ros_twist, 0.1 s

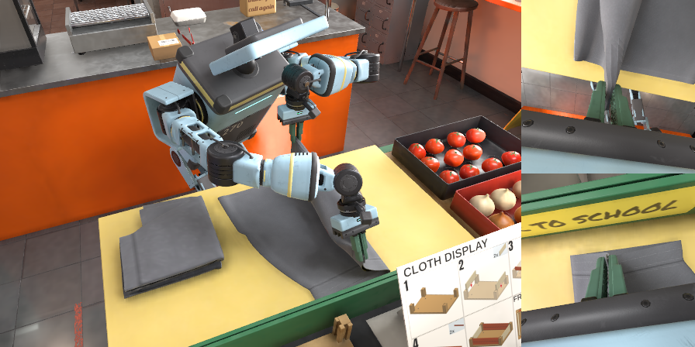R 756 -172 893, 45 -15 -88, -31 -95 0, 4. L 367 3 988, 0 1 -100, -40 -92 -1, 9. Base. Camera 1051 -786 1702, -57 52 -64, 69 72 -3

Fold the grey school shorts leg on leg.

right_twist: {linear: {x: 0.000, y: 0.000, z: 0.000}, angular: {x: 0.00, y: 0.00, z: 0.00}}
right_gripper: {position: 0.000}
left_twist: {linear: {x: 0.000, y: 0.000, z: 0.000}, angular: {x: 0.00, y: 0.00, z: 0.00}}
left_gripper: {position: 0.005}
cmd_vel: {linear: {x: -0.056, y: -0.134}, angular: {z: -0.01}}
